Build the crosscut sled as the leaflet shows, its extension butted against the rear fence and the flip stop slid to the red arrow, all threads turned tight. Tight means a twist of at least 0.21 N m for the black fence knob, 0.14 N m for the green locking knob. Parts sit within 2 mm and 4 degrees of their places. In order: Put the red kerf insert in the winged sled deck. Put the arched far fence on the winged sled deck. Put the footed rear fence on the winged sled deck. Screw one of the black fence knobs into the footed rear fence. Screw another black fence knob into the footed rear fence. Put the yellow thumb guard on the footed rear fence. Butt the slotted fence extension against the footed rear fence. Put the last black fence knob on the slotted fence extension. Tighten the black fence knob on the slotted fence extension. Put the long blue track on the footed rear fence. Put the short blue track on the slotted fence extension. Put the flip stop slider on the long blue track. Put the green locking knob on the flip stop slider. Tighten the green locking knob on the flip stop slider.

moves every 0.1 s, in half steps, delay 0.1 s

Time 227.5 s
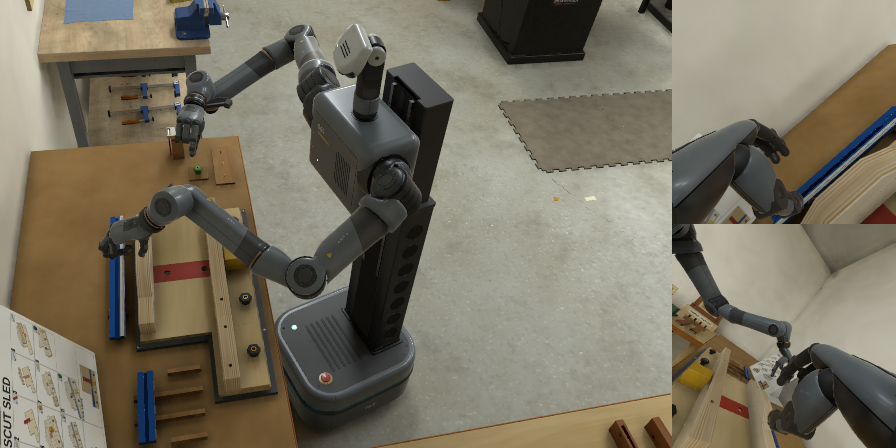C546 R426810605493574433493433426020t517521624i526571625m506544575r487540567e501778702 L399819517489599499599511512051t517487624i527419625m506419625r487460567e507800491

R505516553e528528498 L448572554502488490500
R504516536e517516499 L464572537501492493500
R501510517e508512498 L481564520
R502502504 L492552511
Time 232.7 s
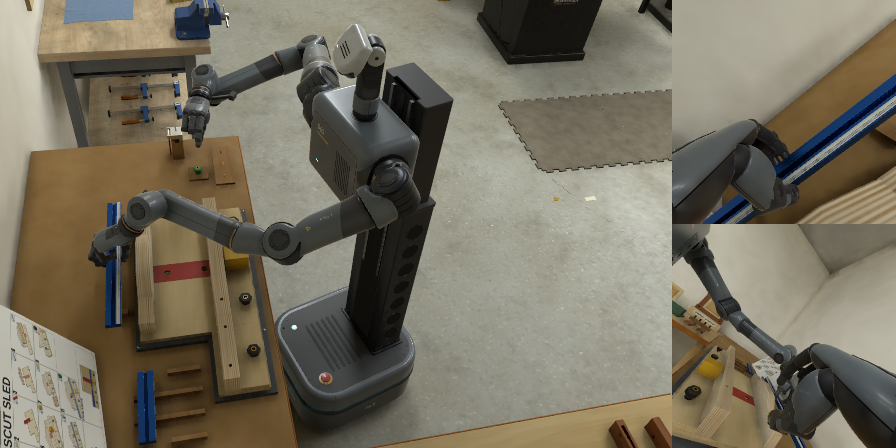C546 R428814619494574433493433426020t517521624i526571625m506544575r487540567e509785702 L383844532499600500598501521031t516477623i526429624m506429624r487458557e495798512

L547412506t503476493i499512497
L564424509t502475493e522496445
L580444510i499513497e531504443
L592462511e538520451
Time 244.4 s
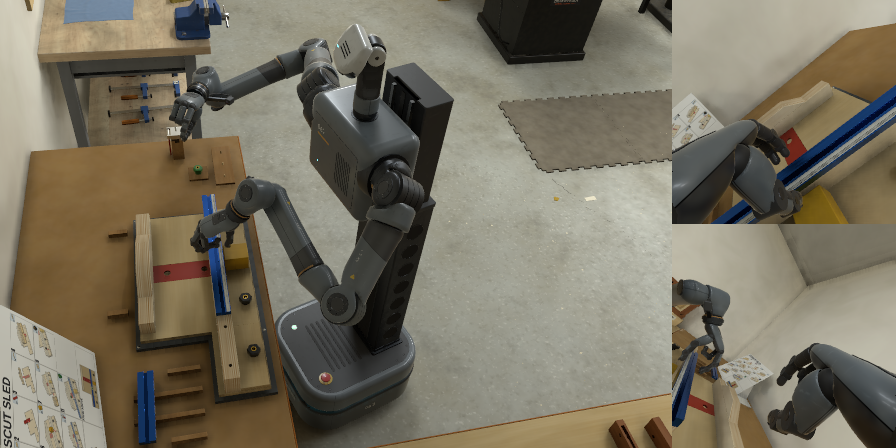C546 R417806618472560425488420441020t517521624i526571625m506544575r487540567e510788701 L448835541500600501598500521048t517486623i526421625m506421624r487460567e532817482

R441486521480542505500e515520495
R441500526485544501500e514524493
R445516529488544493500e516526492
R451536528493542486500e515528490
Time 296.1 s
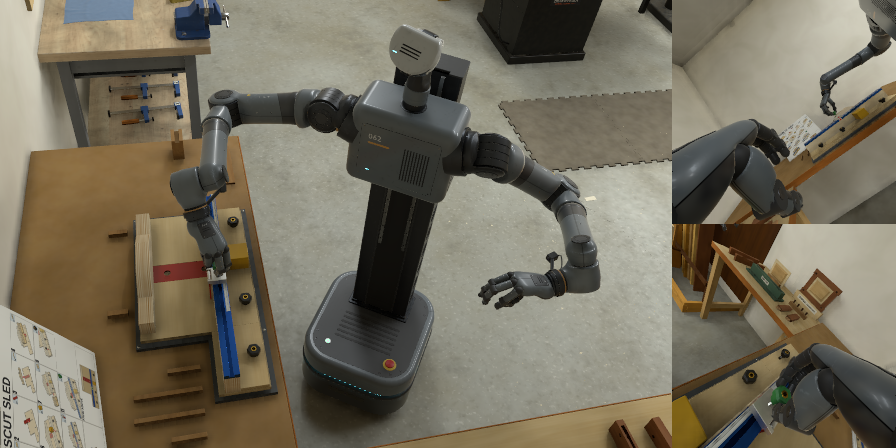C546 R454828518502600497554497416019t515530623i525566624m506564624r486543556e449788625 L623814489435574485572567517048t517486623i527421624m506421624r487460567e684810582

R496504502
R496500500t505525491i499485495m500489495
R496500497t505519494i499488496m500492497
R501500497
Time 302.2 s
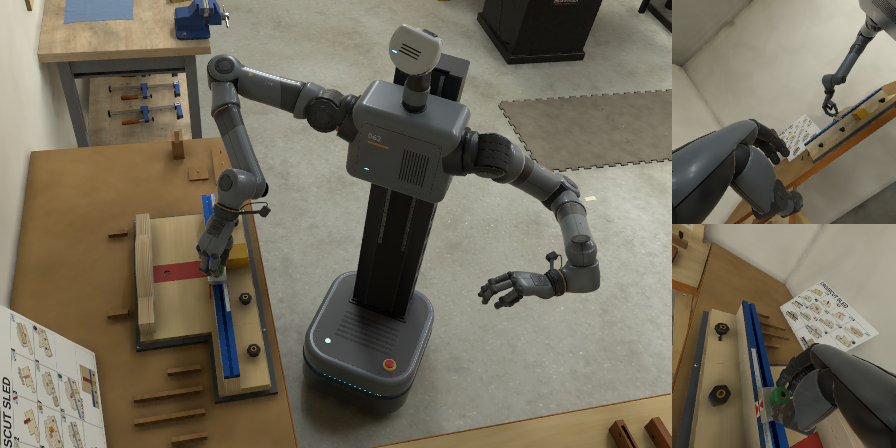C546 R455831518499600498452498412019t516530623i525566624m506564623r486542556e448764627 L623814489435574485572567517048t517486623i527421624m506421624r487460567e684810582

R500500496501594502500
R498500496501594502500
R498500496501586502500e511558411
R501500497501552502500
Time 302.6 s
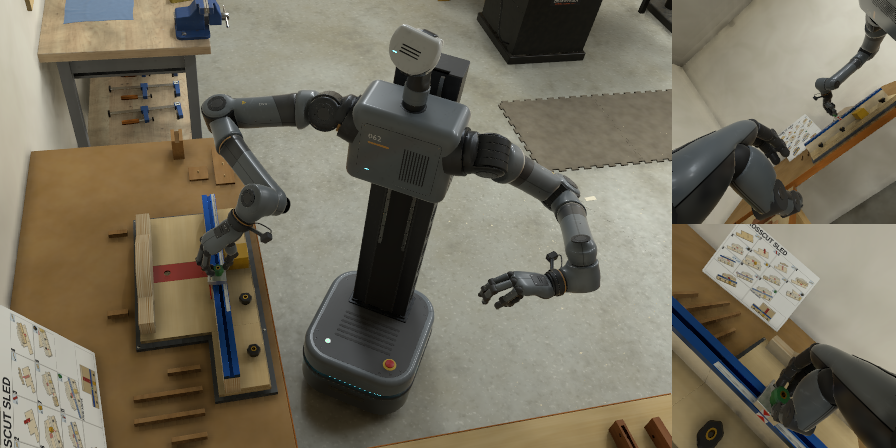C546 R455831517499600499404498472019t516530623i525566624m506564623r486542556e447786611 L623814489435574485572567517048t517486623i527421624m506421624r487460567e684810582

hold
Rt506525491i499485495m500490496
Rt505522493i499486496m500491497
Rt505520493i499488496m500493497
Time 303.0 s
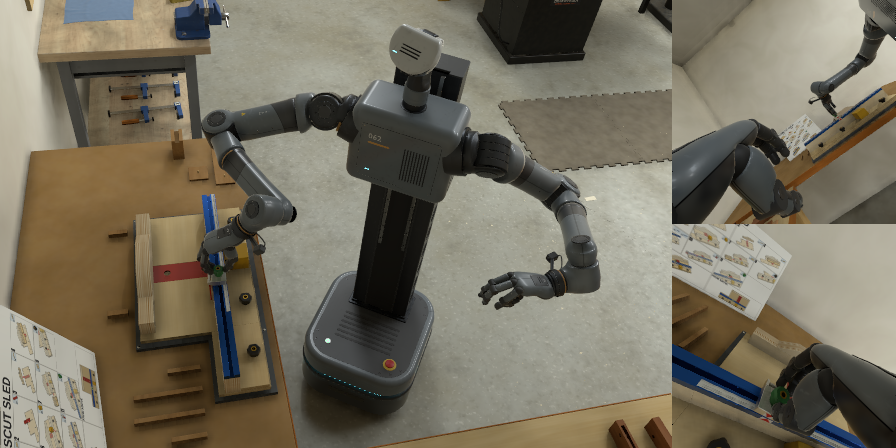C546 R455831517498600499400498495019t516530623i525566624m506564623r486542556e448789604 L623814489435574485572567517048t517486623i527421624m506421624r487460567e684810583

Rt504519494
Rt502509498i499494499m500497499
R497498499501498502500t499500500i500500501m500499500
R497498499503486501500t499499500i500501500m500501500
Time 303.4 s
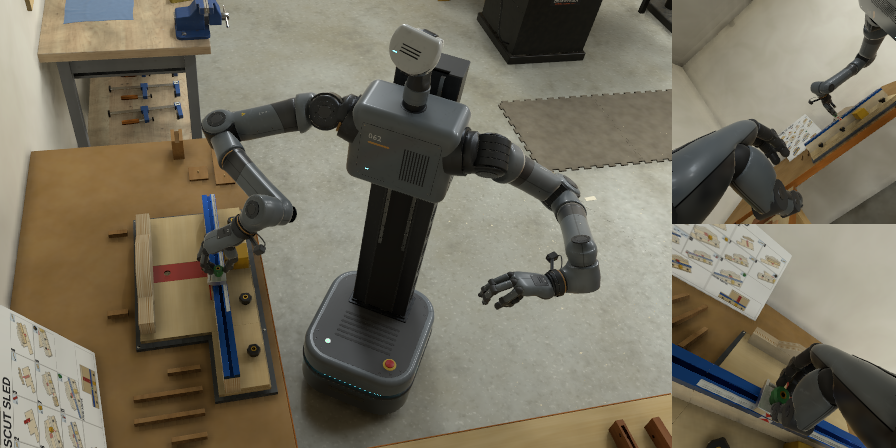C546 R455831517498600500400498495020t517529623i525567624m506564623r486542556e448789604 L623814489435574485572567517048t517486623i527421624m506421624r487460567e684810582

R498498501500470500500t500499500i500502500m500502500
R499500503500444500500t500499499i500502499m500502499
R501498502500416500500t500498500i500503500m500503500e490426587
R502498504500400500500t500494500i500504500m500505501r500499504
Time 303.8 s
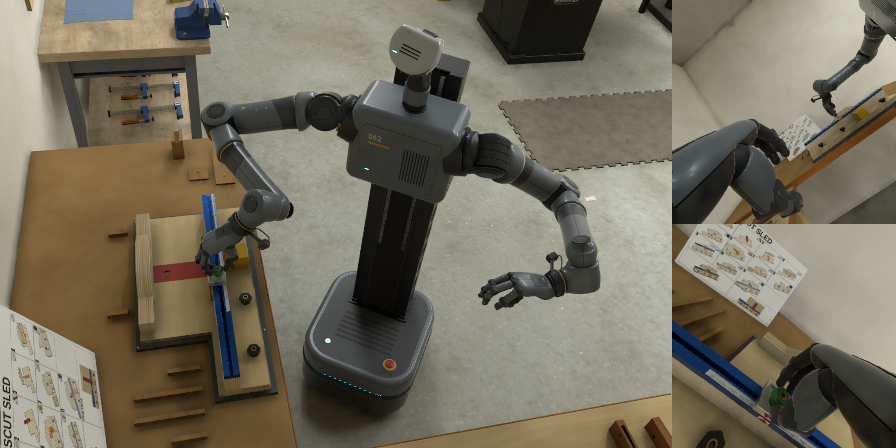C546 R455831517497600500404497470025t517526623i525569625m506566624r486542556e447785610 L623814488435574485572567517048t517486623i527421624m506421624r487460567e684810582

R502498504500396500500t500493500m500505501r500499505
R504498503499398498500t500496500r500499505
R503498501499408498500m500502500r500499506
R500498500499416498500r500499505
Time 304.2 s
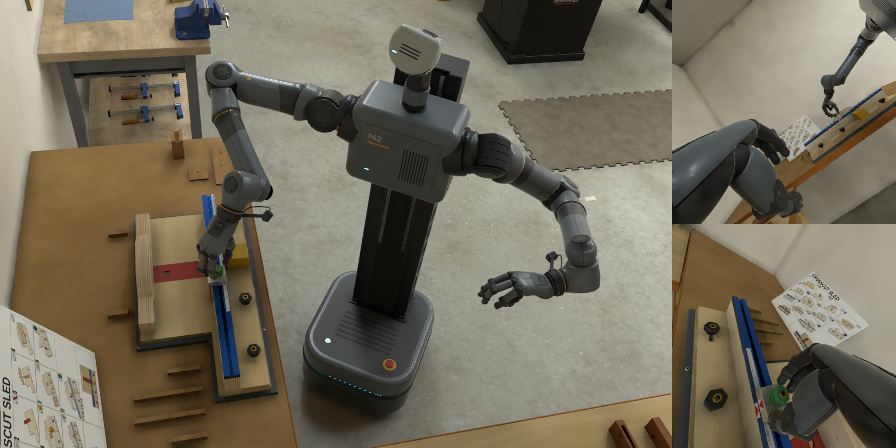C546 R455831518498600499451499413035t517520623i526572625m506572624r487541561e449763627 L623814489435574485572567517048t517486623i527421624m506421624r487460567e684810582

R496498500499424498500r500499504
R494498501497434499500t500501500
R496498500500438500500r500500501
R497498499500434500500
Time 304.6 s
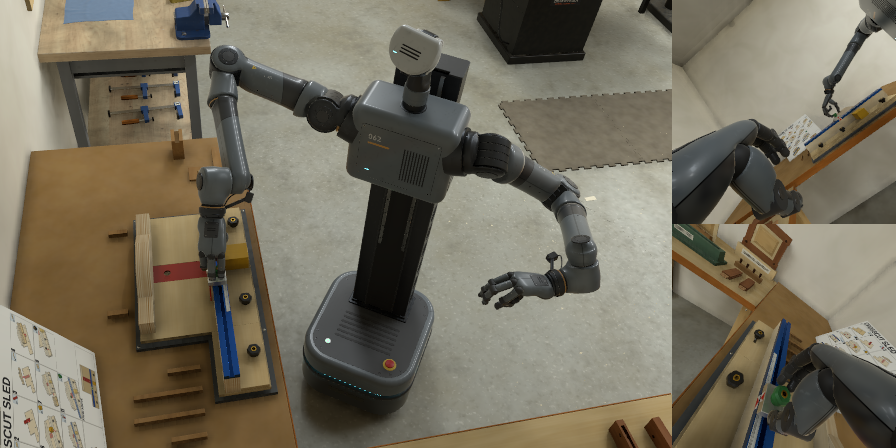C546 R455831518500600498507498400036t517520623i526573625m506572624r487540566e450755629 L623814489435574485572567517048t517486623i527421624m506421624r487460567e684810582

R502498499500428500500
R502498499500426500500
R498500501502414499500
R498500501502402499500
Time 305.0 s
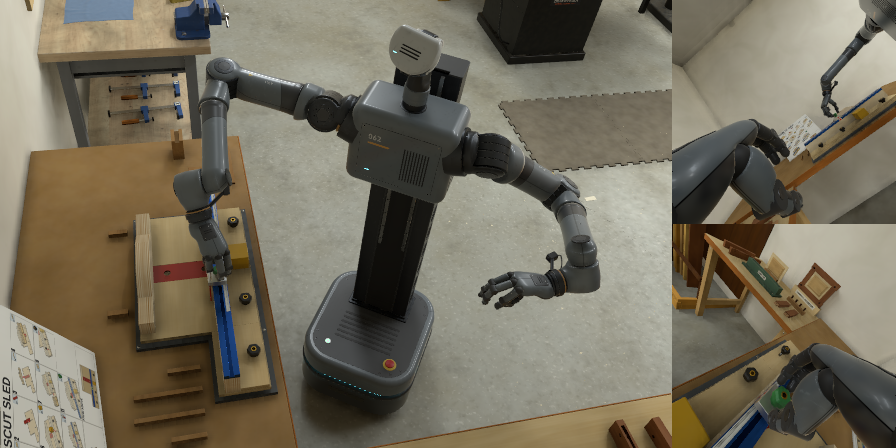C546 R455830518501600498556498417035t517521623i526573625m506572624r487540566e448764624 L623814489435574485572567517048t517486623i527421624m506421624r487460567e684810582

R498500501502396499500
R498502501503394501500
R500502500504394503500e511536393
R502502499504398503500
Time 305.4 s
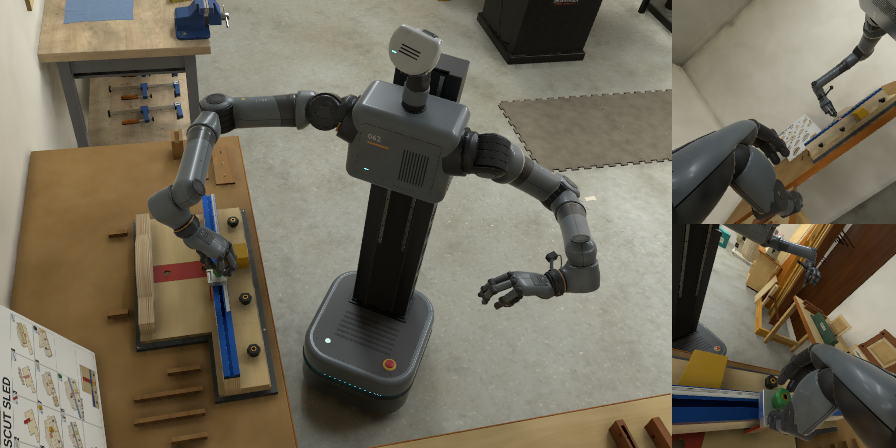C546 R454830518503600499598497480035t517521623i526573625m506572624r487540566e446780606 L623814489435574485572567517048t517486623i527421624m506421624r487460567e684810582

R500500500504434503500
hold
hold
hold
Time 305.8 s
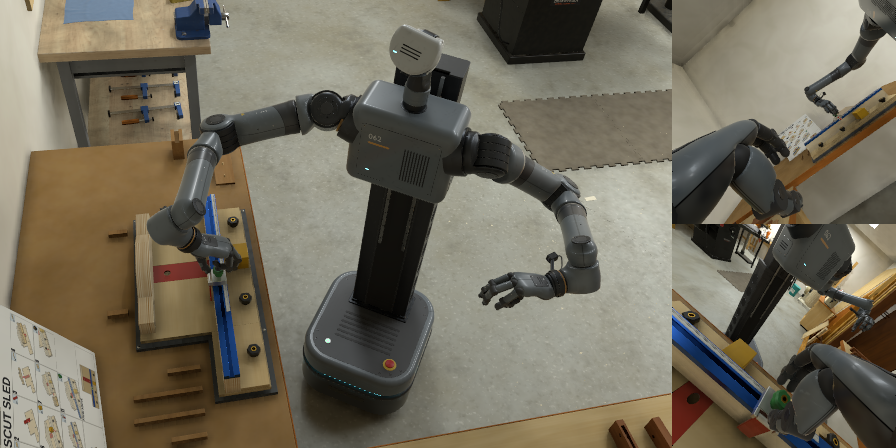C546 R454830518503600501595497530035t517521623i526573625m506572624r487540566e448783592 L623814488435574485572567517048t517486623i527421624m506421624r487460567e684810583

hold
hold
R500502496500502500500t500501500i500497500m500498500
R498502496497508499500t500507500i499492500m500493500
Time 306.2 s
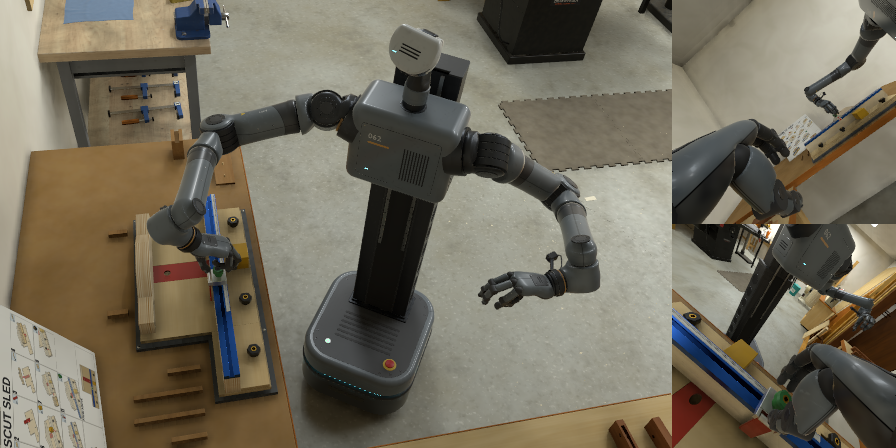C546 R454830518502600501596497529035t517521623i526573625m506572624r487540566e448783592 L623814489435574485572567517048t517486623i527421624m506421624r487460567e684810582

R499500498497522499500t500511500i499488500m500488500
R500500500500538500500t500511500i499494500
R499500503500566500500t500499500i500497500m500499500
R499500503500592500500t502510497i500494498m500495497r500500499e486470591
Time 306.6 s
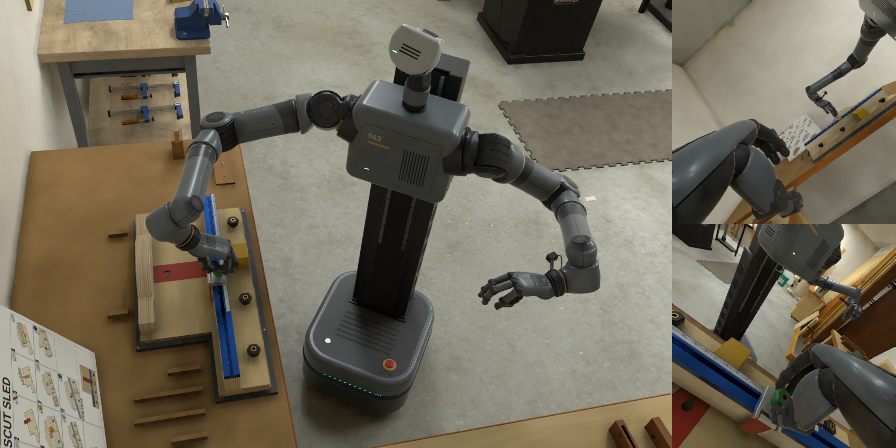C546 R454831517502600500599498513021t516527624i525564625m506566626r487540566e448783596 L623814489435574485572567517048t517486623i527421624m506421624r487460567e684810582

R499500503499604498500t503522493i499488496m500489495r500500497
R499500503499606498500t504530488i499485494m500485493
R499500503499604498500r500500497
R501500502497600499500t504530488i499484494m500483492r500500497
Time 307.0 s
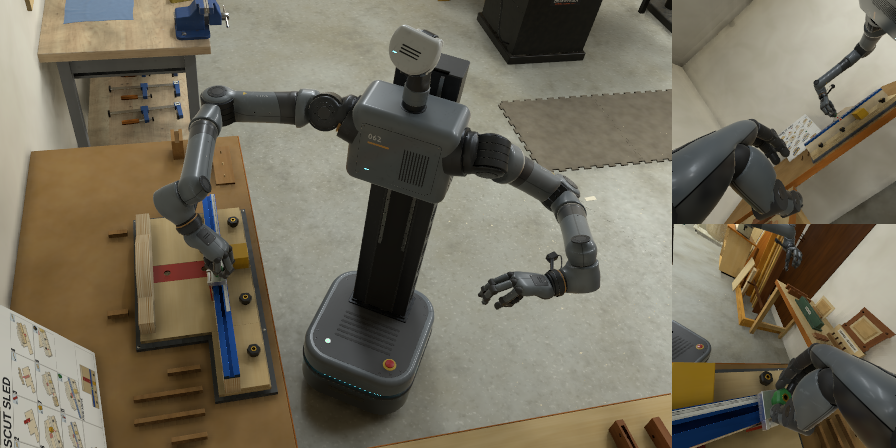C546 R454831518502600499582498443019t516529623i525563624m506566625r487540564e446775616 L623814489435574485572567517048t517486623i527421624m506421624r487460567e684810582

R501500502498586501500m500482493
R501500502498572501500r500500497
R501500502497566499500r500500497
R501500502497564499500
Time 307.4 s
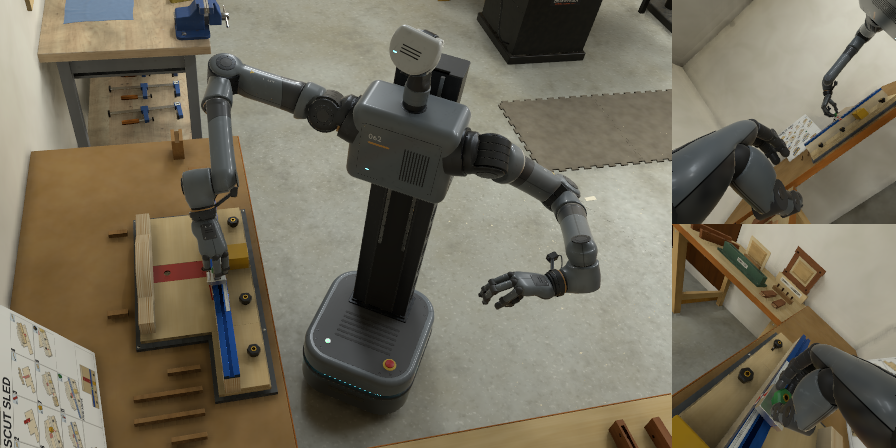C546 R455831518500600498529498404018t516530623i525563624m506566625r487540561e449759627 L623814489435574485572567517048t517486623i527421624m506421624r487460567e684810582

R501502502499562498500t505528489i499485495m500482492r500501498
R503502501500562500500
R502502499500570500500
R499500498497586499500t504527489m500483492r500501499e485570487
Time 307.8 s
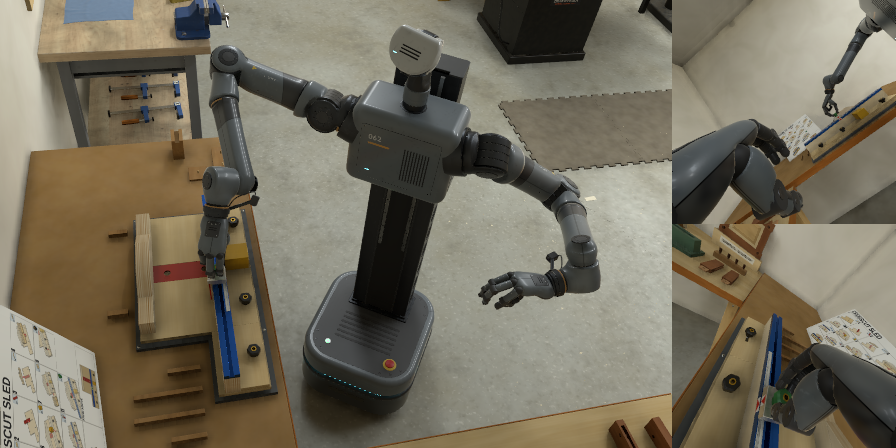C546 R455831518500600498488498401018t516530623i525563624m506566625r487541558e450756629 L623814489435574485572567517048t517486623i527421624m506421624r487460567e684810582

R497500499497600499500
R496500500498606501500
R497500499500606500500e494606410
R498500501502606499500e503578394
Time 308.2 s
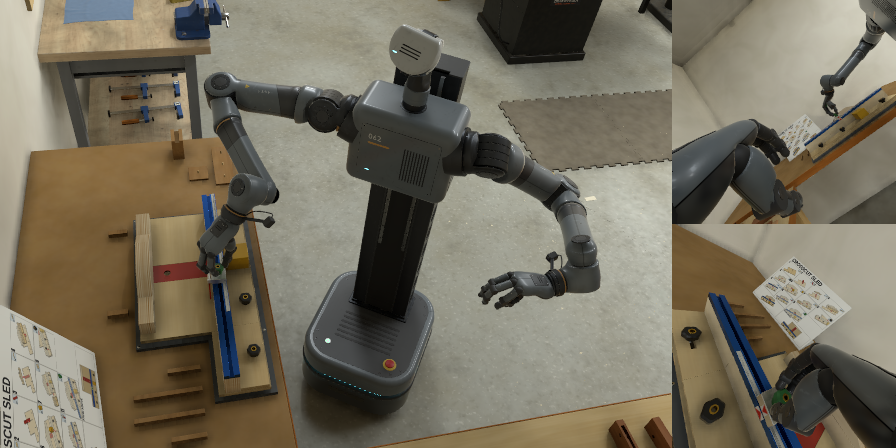C546 R455831518499600498421498438018t517529623i525562624m506565625r487542557e447776622 L623814489435574485572567517048t517486623i527421624m506421624r487460567e684810582

R500500500503588501500e507550408
R502498499501548502500
R501498502
Rt504527490i499487495m500484493r500501499
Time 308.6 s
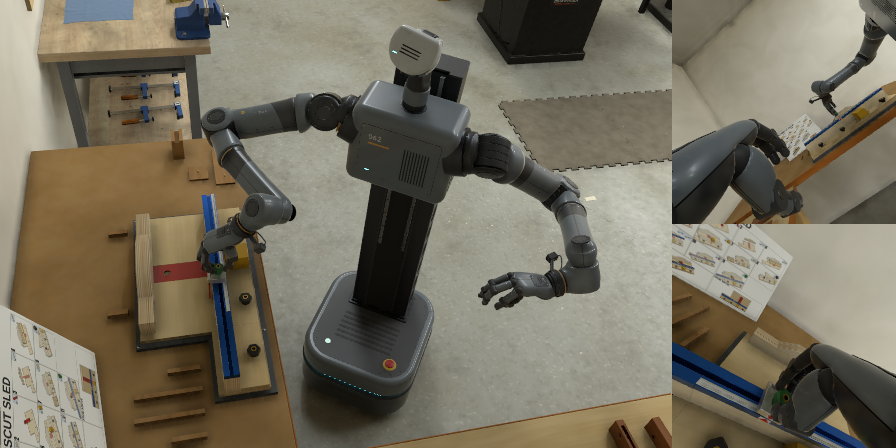C546 R455831517497600499400497494018t516529623i525562624m506565625r487542557e448788605 L623814488435574485572567517048t517486623i527421624m506421624r487460567e684810582

Rt503520494i499490497m500488495
R501500502502502499500t503523492i499489496m500486494e498492496
R501498502502512499500t504526491i499487496m500485494e498484486
R499498503502520499500t503520494i499490497m500488495e499484479
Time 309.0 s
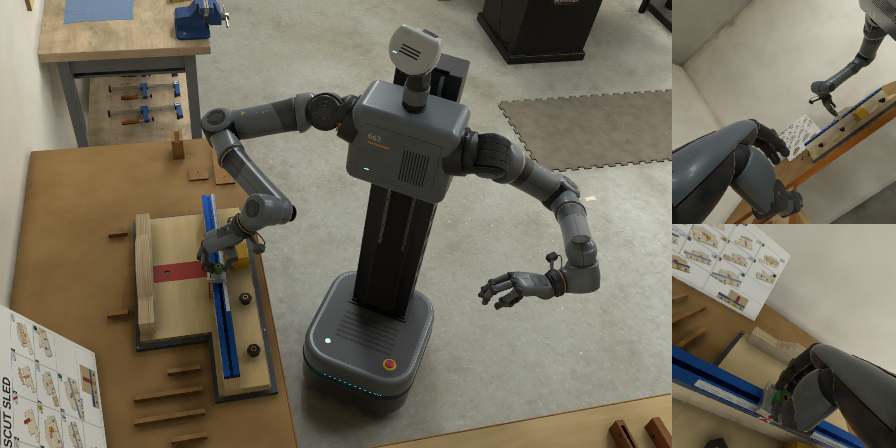C546 R455831518497600499400497495019t517529623i525562625m506565625r486543556e448788604 L623814489435574485572567517048t517486623i527421624m506421624r487460567e684810582

R499498503502522499500e499484479
R501498502500520500500e499486480
R500498500500512500500
hold
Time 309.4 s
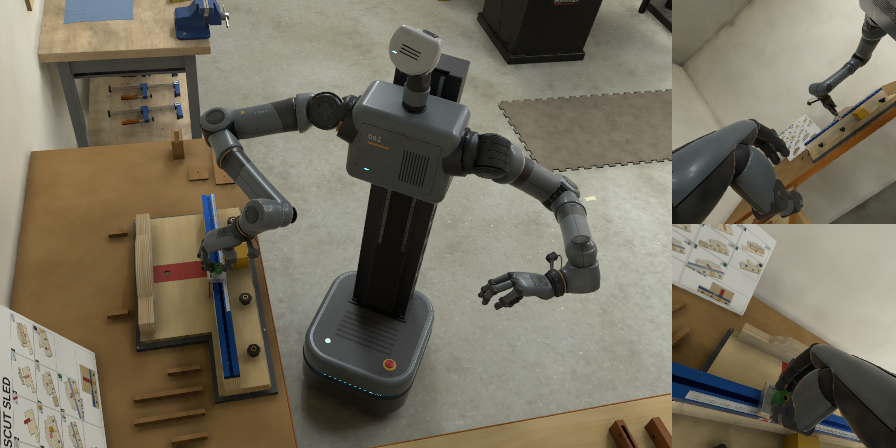C546 R455830518498600501401498511019t517529623i525562625m506565625r486543556e447784600 L623814488435574485572567517048t517486623i527421624m506421624r487460567e684810582

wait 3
R501498502
R501496502
hold
hold
R501498502498498501500t502515496i499493498m500491497e498488501
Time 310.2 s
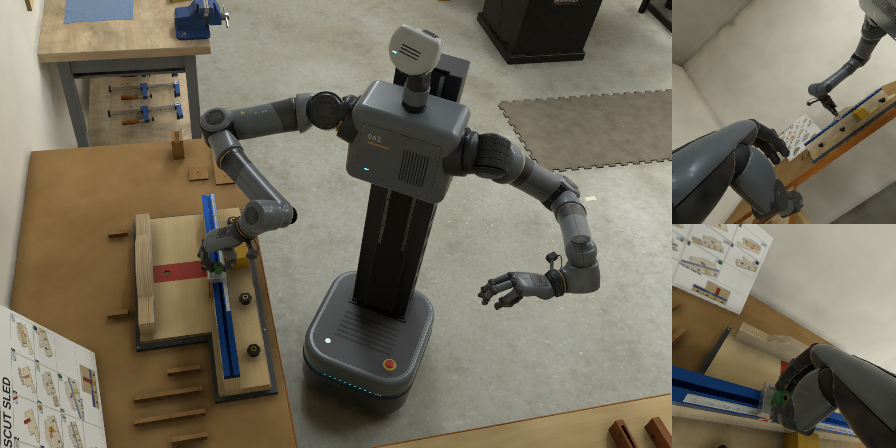C546 R455830518498600501401498512019t517528623i525562625m506565625r486543556e447784599 L623814488435574485572567517048t517486623i527421624m506421624r487460567e684810582

R500498500499494503500t500504499i500498499m500497499e495478504
R501498502499480503500t500499500i500501500m500501500e494472516
R501498502500462500500t500499500i500501500m500501500
R501498502500436500500t500499500i500502500m500502500
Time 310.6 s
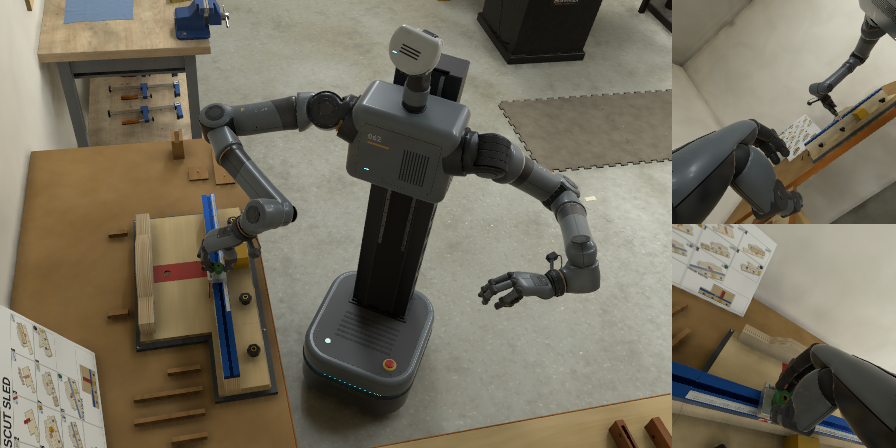C546 R455830518496600500400496505021t517527623i525563625m506566625r486543556e446780601 L623814488435574485572567517048t517486623i527421624m506421624r487460567e684810582

R501498502500414500500t500498500i500502500m500502500
R501498502500404500500t500494500i501508500m500506500r500499502
R501500502500400500500t500493500i501508500r500498506
R501500502500400500500t500495500i501506500m500503500r500497506
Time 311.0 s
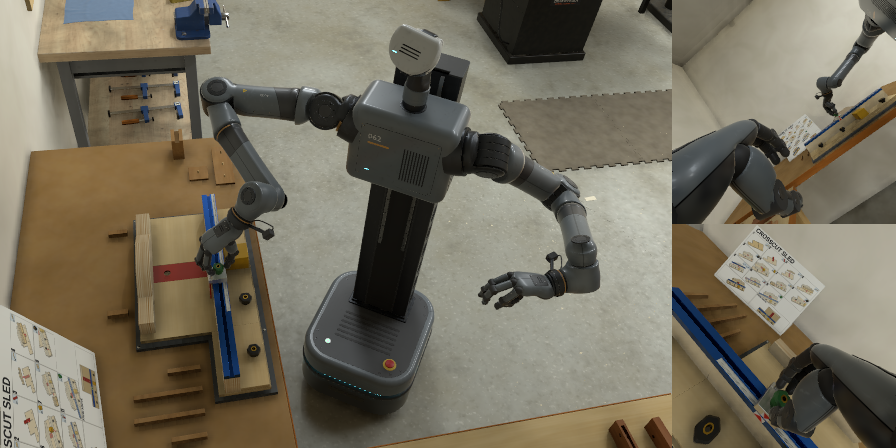C546 R455830518497600499415497448028t517524624i525567625m506569625r486543557e446769617 L623814489435574485572567517048t517486623i527421624m506421624r487460567e684810582

R501500502500402500500t500499500i500502500r500498506
R500500500499416498500t500501500r500499505
R497498499499428498500r500500504
R496498500499434498500
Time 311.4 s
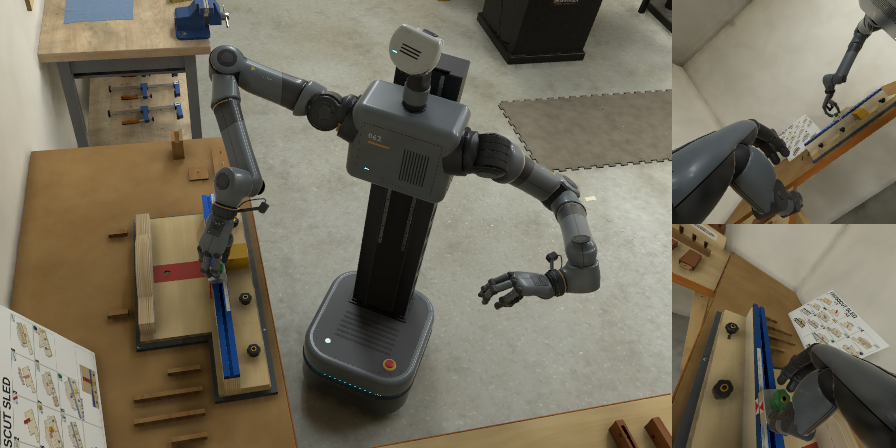C546 R455830518498600498470498405036t517520623i526573625m506573625r487540564e450754628 L623814489435574485572567517048t517486623i527421624m506421624r487460567e684810582

R496500500499438498500
R496500500500438500500
R497498499501438502500
R500498500501432502500
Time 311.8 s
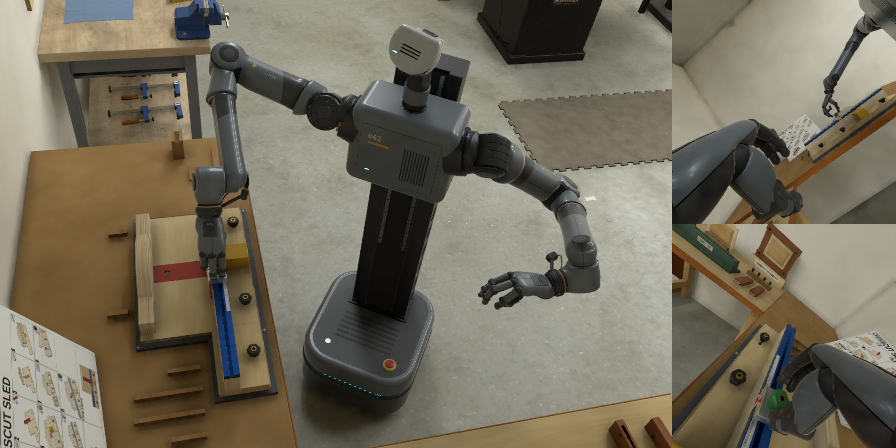C546 R454831518500600498518498402036t517521623i526573625m506573625r487540566e451753628 L623814489435574485572567517048t517486623i527421624m506421624r487460567e684810582

R502500499502424499500
R501500497502418499500
R499500498502410499500
R500502500503404501500e486560420
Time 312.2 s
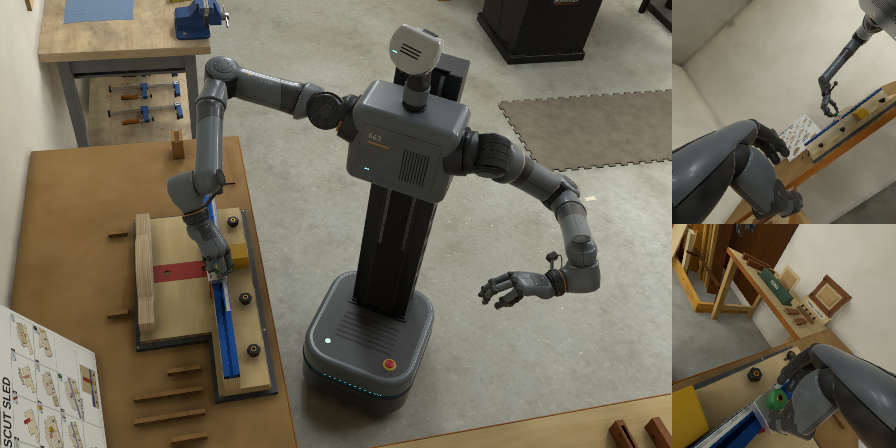C546 R454830518501600498568498426036t517521623i526573625m506573625r487540566e447761620 L623814489435574485572567517048t517486623i527421624m506421624r487460567e684810582

R500502500503400501500
R499502498503400501500
R499504498504400503500e511530406
R500502500504416503500
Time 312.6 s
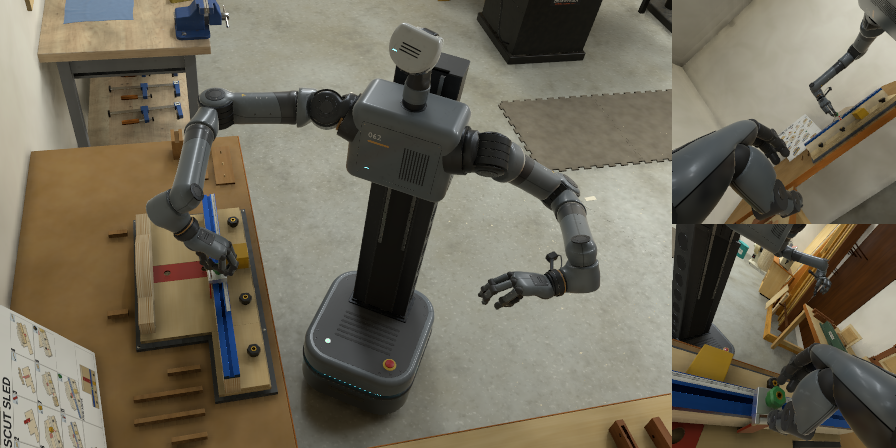C546 R454830518503600498600497492036t517521624i526573625m506573625r487540566e446773602 L623814489435574485572567517048t517486623i527421624m506421624r487460567e684809583

R498500501504454503500
R499500503
hold
hold
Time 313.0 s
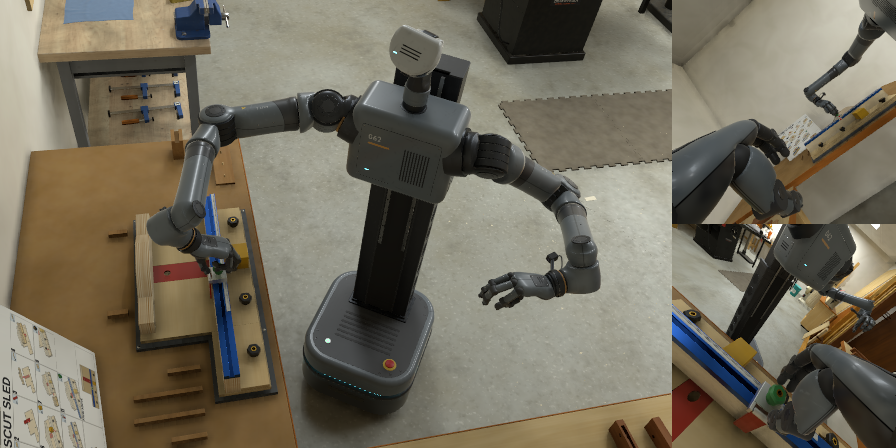C546 R454830517503600500595497530036t517521624i526573625m506573625r487540566e447775592 L623814488435574485572567517048t517486623i527421624m506421624r487460567e684810582

hold
hold
hold
hold
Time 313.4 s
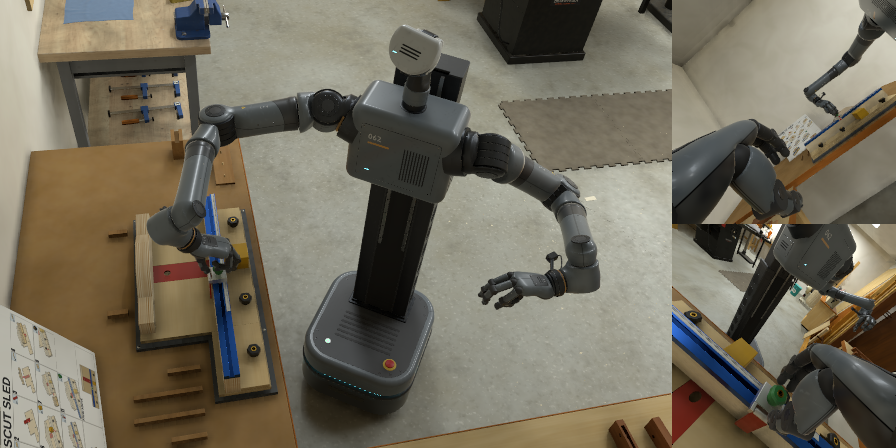C546 R454830518502600501595498530036t517521624i526573625m506573625r487540566e447775591 L623814488435574485572567517048t517486623i527421624m506421624r487460567e684810582

R498502501
R498502501
hold
hold
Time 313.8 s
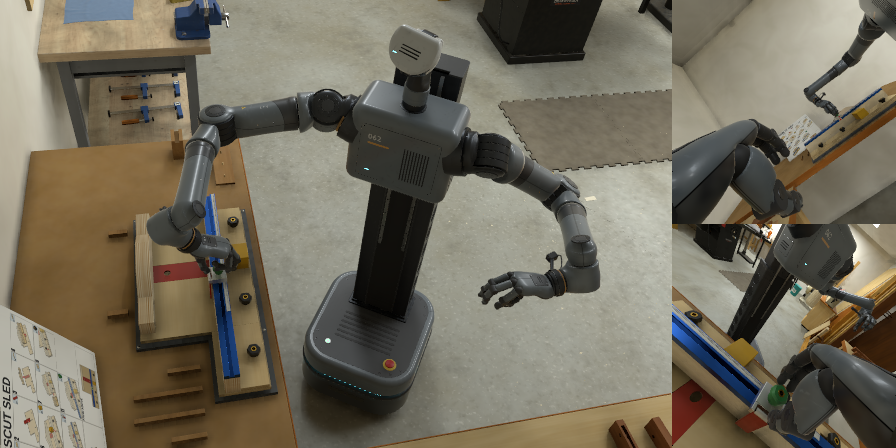C546 R454831518502600501595498530036t517521623i526573625m506573625r487540566e447776591 L623814489435574485572567517048t517486623i527421624m506421624r487460567e684810582

R499500507500502500500t500502500i500497500m500497500
R497500512499508498500t500507500i499492500m500492500
R498500510499522498500t500512500i499488500m500488500
R499500503500538500500t500511500i499494499m500494499
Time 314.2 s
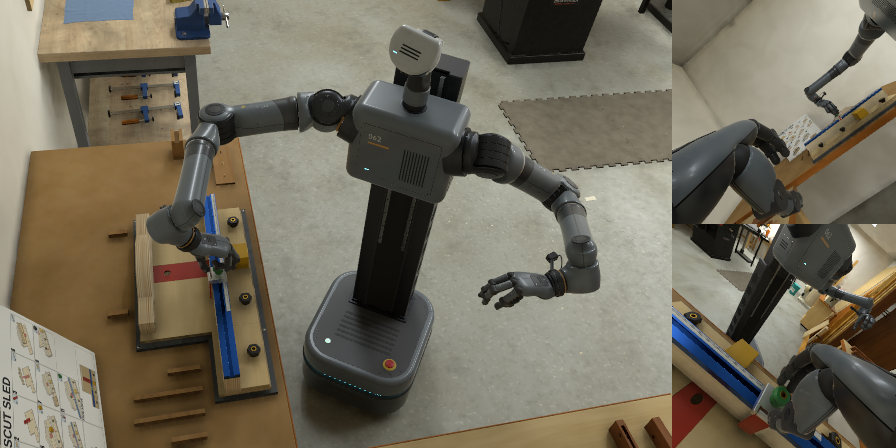C546 R454831519503600501596497528030t517523624i526570625m506569625r487540566e447775593 L623814489435574485572567517048t517486623i527421624m506421624r487460567e684810582

R500500500500562500500t500501500i499494499m500501499
R500500500499584498500t501510497i500494498m500493497r500500499e492464575
R500498500499592498500t503521492i499488496m500486494r500500497
R502498499497594499500t504531488i499484495m500482493
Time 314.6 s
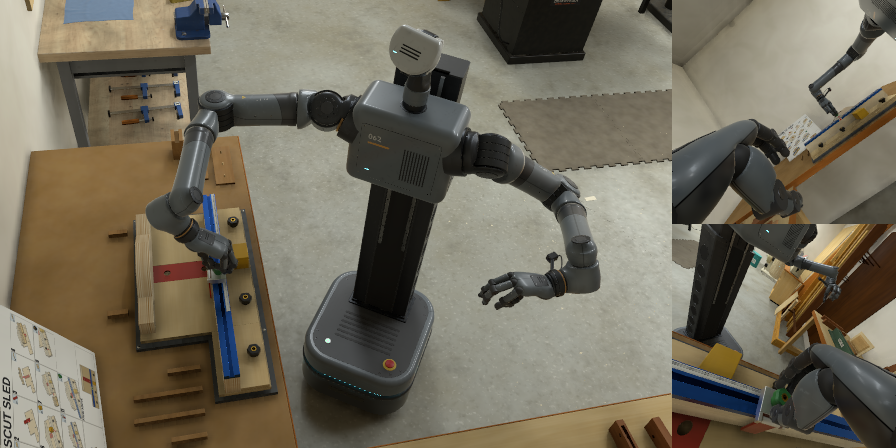C546 R454831519502600500599498483021t516527624i525564625m506566625r487540566e446771605 L623814488435574485572567517048t517486623i527421624m506421624r487460567e684810582

R502500499497594499500i499484494r500500497
R501498497497592499500r500500497
R501498497499582498500r500500497
R501500497499572498500t505529488i499485495r500500497
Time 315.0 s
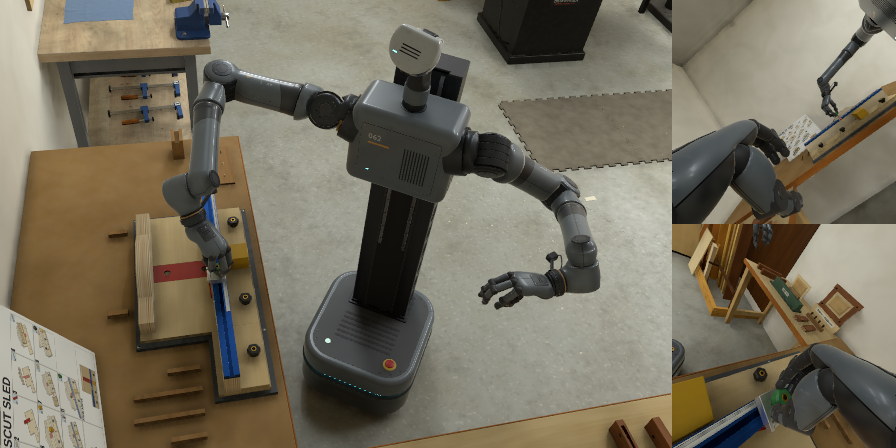C546 R454831519501600498564498423019t516529623i525563624m506564625r487540562e448759621 L623814489435574485572567517048t517486623i527421624m506421624r487460567e684810582

R501500497498568501500t505528489i499486495m500485493r500500497
R502500499498562501500
R504500498497558499500
R503498496497558499500t504526490i499486495m500486494r500501498
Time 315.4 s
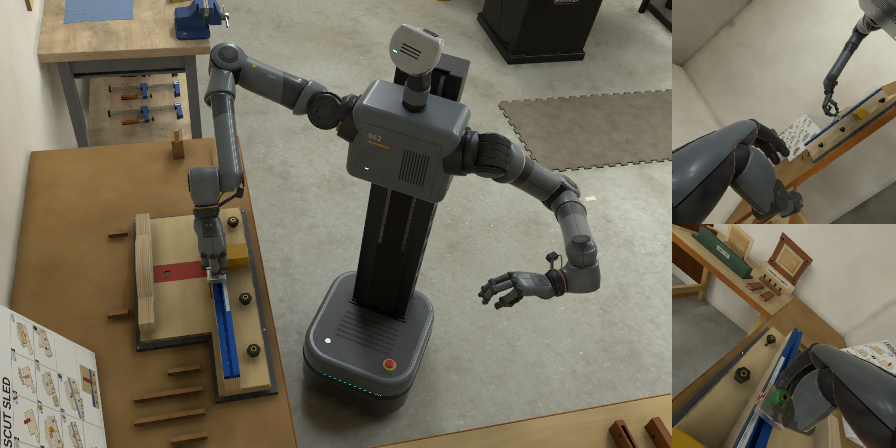C546 R454831519500600498517498401019t516529623i525563624m506564625r487540559e451752628 L623814489435574485572567517048t517486623i527421624m506421624r487460567e684810582

R503498496497564499500
R501498497497568499500
R502498495497574499500r500502499
R502500495500582500500
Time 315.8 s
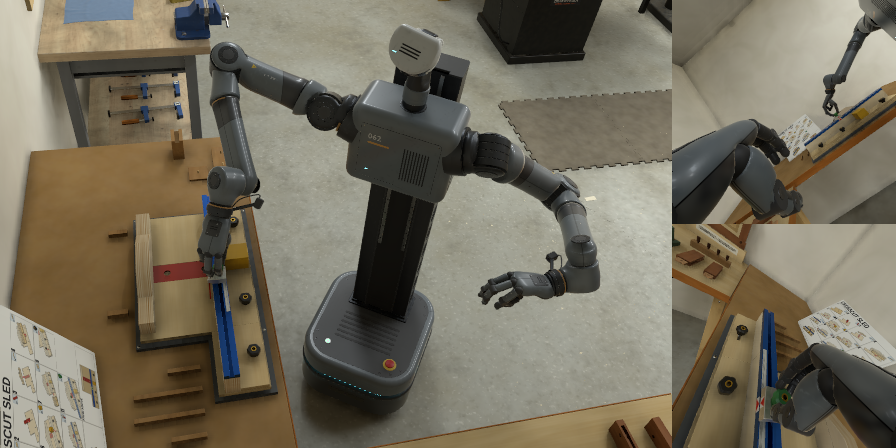C546 R455831519499600498476498403019t516529623i525563624m506564625r487541557e451753628 L623814489435574485572567517048t517486623i527421624m506421624r487460567e684810582

R499498494500590500500
R499498494500594500500
R500500496500594500500
R500500496500594500500e497568406
